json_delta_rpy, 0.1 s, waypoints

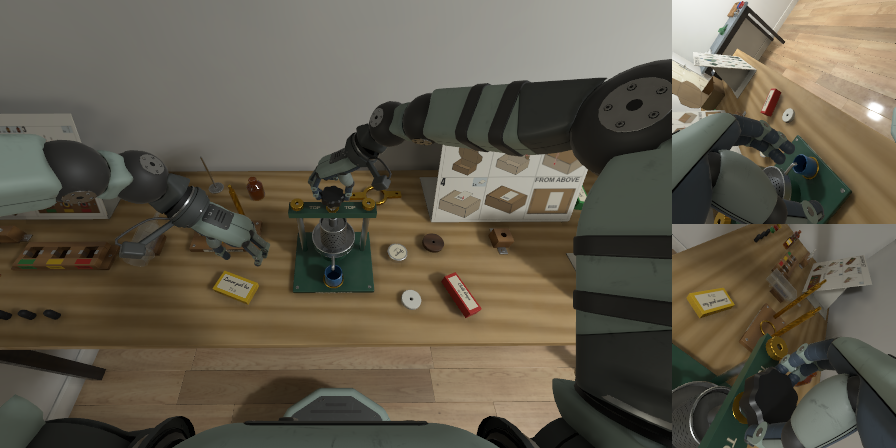R 534 8 241, 0 -1 -100, 17 99 -1, 46, tips 12 10 105, 21 69 105, 5 69 105, -8 34 51. L 377 169 250, 0 0 -100, 10 100 0, 46, tips 12 -10 104, 20 -68 105, 5 -69 105, -8 -34 55. Base. Head 0 54. Camera 128 1 695, 59 0 -81, 0 -100 0

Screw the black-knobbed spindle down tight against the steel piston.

{"right": {"position": {"x": 0.0, "y": 0.5, "z": 0.3}, "rotation": {"roll": 0.1, "pitch": -0.5, "yaw": -27.0}, "grip": 0.38, "thumb": {"thumb_x": 3.0, "thumb_y": 21.0, "thumb_z": -4.0}, "index": {"index_x": -2.0, "index_y": -12.0, "index_z": -1.0}, "middle": {"middle_x": 0.0, "middle_y": -10.0, "middle_z": -2.0}, "ring": {"ring_x": 0.0, "ring_y": 0.0, "ring_z": -2.0}}, "left": {"position": {"x": 0.4, "y": 0.2, "z": -0.4}, "rotation": {"roll": 0.0, "pitch": -0.6, "yaw": -0.5}, "thumb": {"thumb_x": 0.1, "thumb_y": -0.1, "thumb_z": 0.0}, "index": {"index_x": 0.0, "index_y": 0.2, "index_z": 0.0}, "middle": {"middle_x": -0.4, "middle_y": 0.5, "middle_z": 0.0}, "ring": {"ring_x": 0.0, "ring_y": 0.0, "ring_z": 0.1}}, "base": {"forward": 0.0, "left": 0.1, "turn_left": 0.0}, "head": {"pan": 0.1, "tilt": -0.2}}
